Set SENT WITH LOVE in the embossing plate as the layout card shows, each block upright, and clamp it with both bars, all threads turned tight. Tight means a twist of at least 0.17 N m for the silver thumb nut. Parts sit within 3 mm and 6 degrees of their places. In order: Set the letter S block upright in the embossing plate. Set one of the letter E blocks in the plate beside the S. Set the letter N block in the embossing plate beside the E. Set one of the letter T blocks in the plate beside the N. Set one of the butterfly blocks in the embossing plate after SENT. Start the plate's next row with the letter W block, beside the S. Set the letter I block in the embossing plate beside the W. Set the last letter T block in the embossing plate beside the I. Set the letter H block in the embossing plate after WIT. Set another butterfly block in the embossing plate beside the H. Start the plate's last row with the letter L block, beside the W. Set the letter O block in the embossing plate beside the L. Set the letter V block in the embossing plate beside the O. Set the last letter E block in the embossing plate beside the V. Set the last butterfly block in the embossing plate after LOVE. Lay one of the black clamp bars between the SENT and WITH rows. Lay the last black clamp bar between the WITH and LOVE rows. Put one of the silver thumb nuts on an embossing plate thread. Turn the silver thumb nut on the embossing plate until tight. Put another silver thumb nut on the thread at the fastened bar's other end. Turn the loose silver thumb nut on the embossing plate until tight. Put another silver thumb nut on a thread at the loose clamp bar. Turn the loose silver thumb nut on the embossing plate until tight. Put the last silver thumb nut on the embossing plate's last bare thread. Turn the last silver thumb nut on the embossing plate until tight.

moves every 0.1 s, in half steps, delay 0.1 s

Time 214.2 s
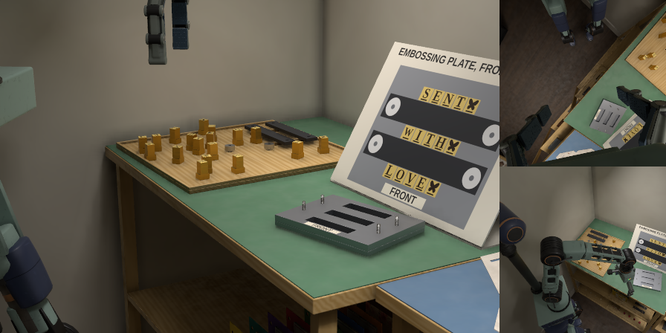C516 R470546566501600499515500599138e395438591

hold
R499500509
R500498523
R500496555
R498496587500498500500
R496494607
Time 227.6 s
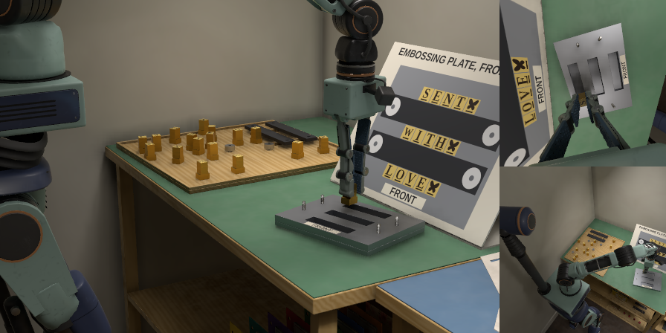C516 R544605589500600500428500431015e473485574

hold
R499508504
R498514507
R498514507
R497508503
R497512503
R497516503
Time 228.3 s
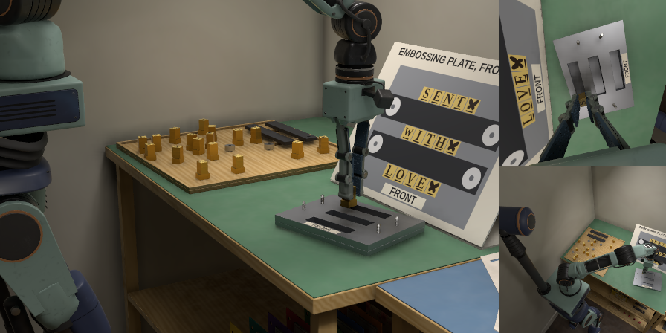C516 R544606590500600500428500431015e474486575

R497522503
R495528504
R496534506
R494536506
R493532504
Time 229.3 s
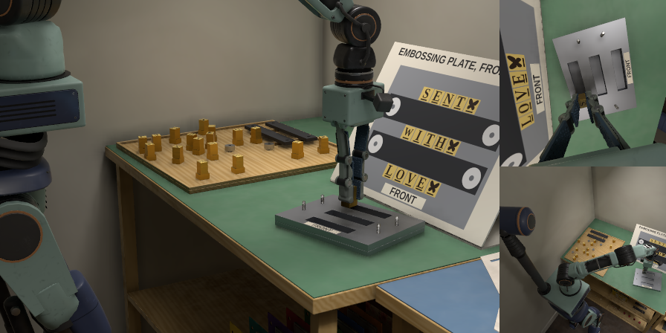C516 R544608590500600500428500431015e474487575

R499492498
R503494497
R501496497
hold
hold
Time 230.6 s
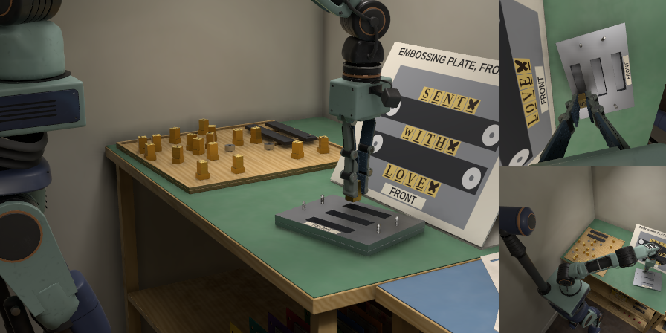C516 R546605589498600502428500431015e474488574

R498508501
R498512501
R500514500
R499514503
R499510503
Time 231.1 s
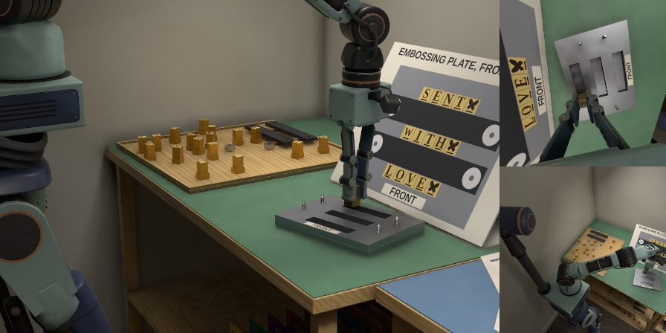C516 R546608589498600502428500431015e475489574

hold
hold
hold
R500500500500500500510
R500500500500500500509
hold
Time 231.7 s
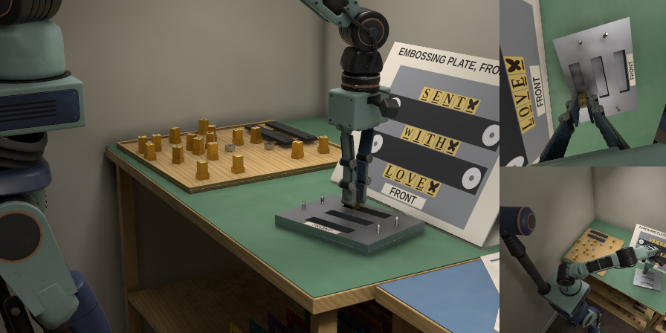C516 R545609589498600502428500431017e475490574

hold
hold
hold
R500488500
R499472503
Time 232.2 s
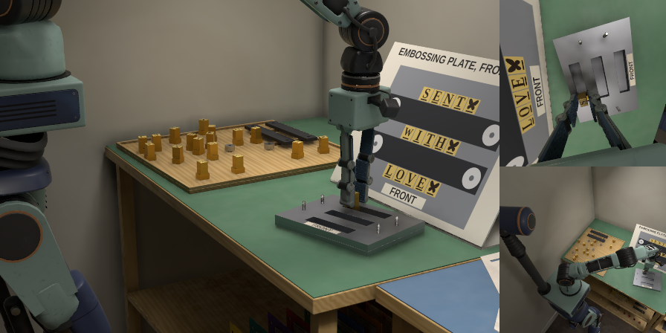C516 R545609589498600502428500431025e475490574

R491452510500504500500e483468499
R480442522500512500497e476454504
R457454548498526501500
R433478576498540501500
R419492591498548501500
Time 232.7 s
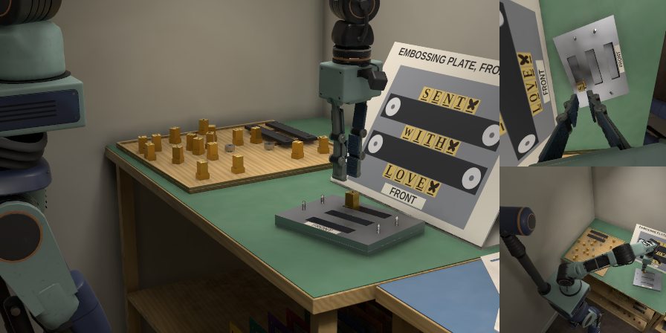C516 R540598595499600502421500439022e470479576

R413498593499550503500
R414500595499550503500
R416500596499552503500
R416498594499552503500
R416498594499550503500
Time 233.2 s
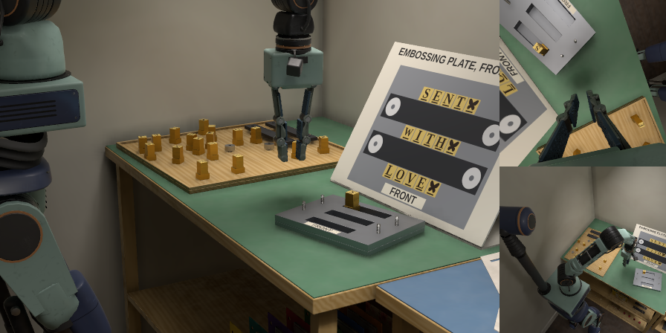C516 R518597621499600501402500481022e464463594

R415500597499552503500
R415500597498552501500
R416500594498550501500
R416498594500550500500
R415498597501552502500
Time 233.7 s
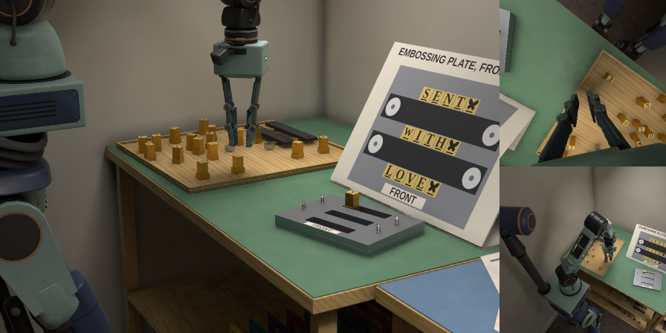C516 R494597647500600500404500528022e457454617

R415500597499552503500
R416500596498552501500
R416500596500552500500
R413500599500552500500
R415500597500550500500
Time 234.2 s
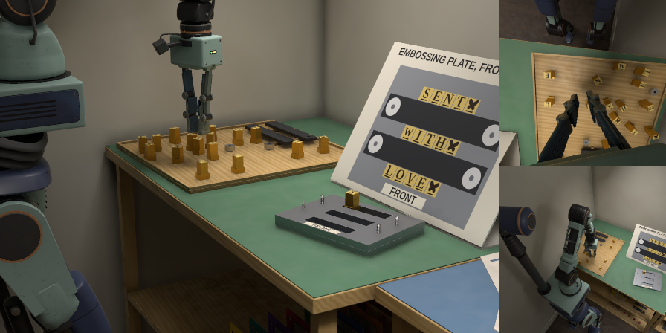C516 R471597673500600500428500570022e445450639

R418504593500550500500e454506564
R422508588500548500500
R441514569500536500500
R459520548500524500500
R479516524503514501500
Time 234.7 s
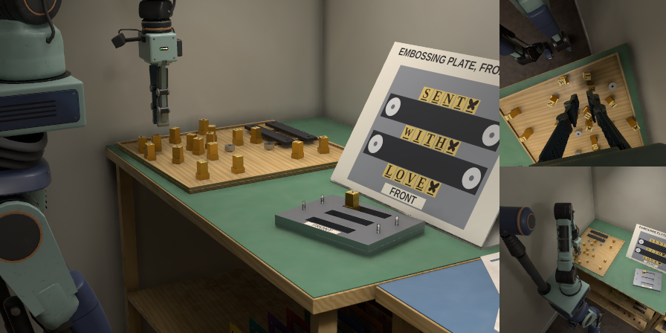C516 R450599696500600499464501593022e432452657

R492510509
hold
R500502500500500500500
hold
hold
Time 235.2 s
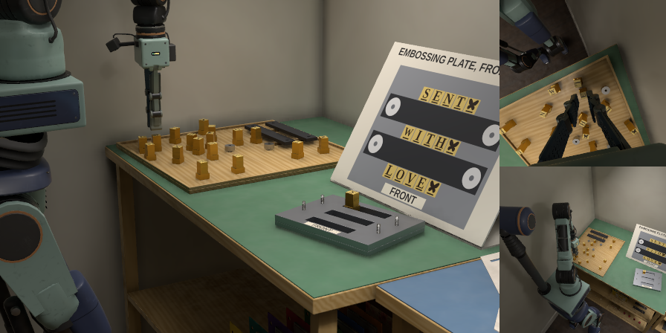C516 R447602700500600500470500595022e431454661

hold
R498508501
R496520501500502500500
R496530501
R498536501
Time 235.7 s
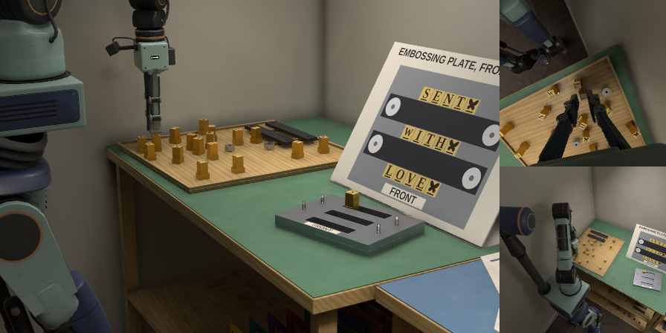C516 R446604700500600500471500596022e432455662

R500530500
R500518500
R500508500
hold
hold
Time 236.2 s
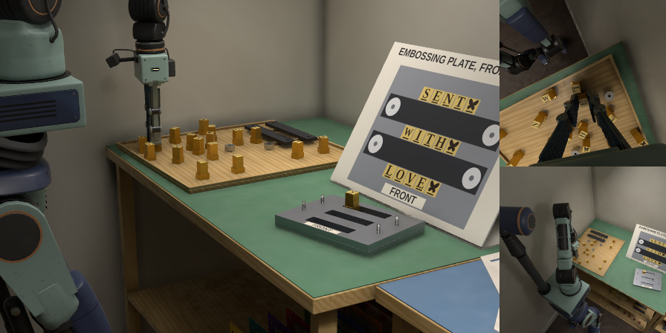C516 R446610700500600500471500596022e434460667

R500500500500500500479
hold
hold
hold
hold
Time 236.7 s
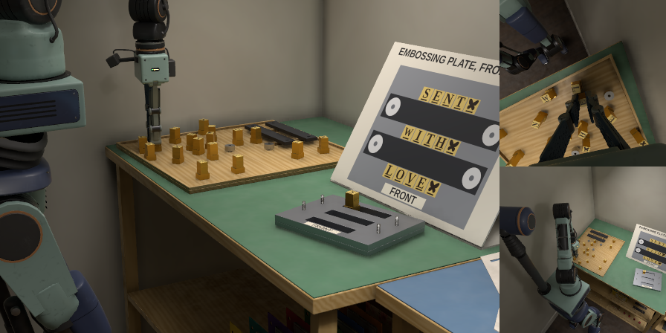C516 R446610700500600500471500596016e434460667

hold
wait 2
R500486500
R500470500
R501444497
R506428492500496500500
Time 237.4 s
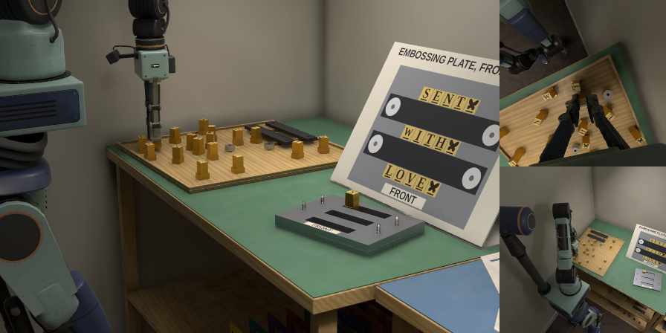C516 R446607700500600500471500596015e433458665

R523434475500486500500
R543458452498474501500
R564482427499464503500
R580494412501456502500
R585498403500452500500
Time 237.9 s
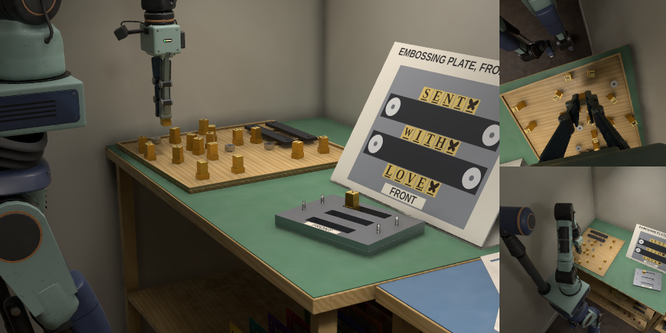C516 R455594690500600500454500589015e434449649

R585500403500450500500
R584500404500450500500
R585500403500450500500
R587500403499450498500
R586500405499450498500
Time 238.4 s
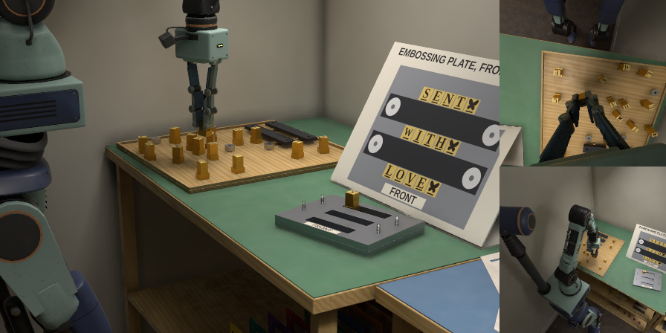C516 R479593664499600501419499559015e447449630

R584500406500450500500
R584500406500450500500
R585500403499450498500e535524423
R584500406499452498500
R586500405499452498500
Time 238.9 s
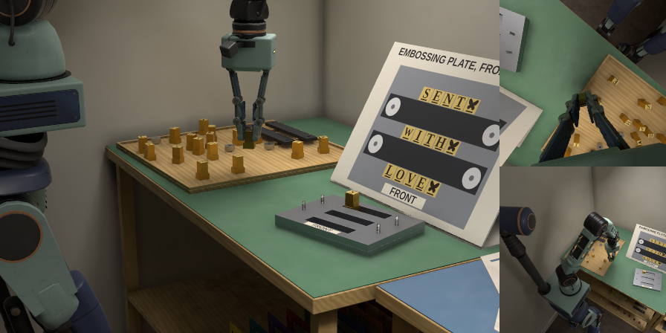C516 R502594638499600500401499516015e457454610

R586500405499450498500
R586500405502450499500
R585500403502450499500
R587500403499450498500
R586502405499450498500
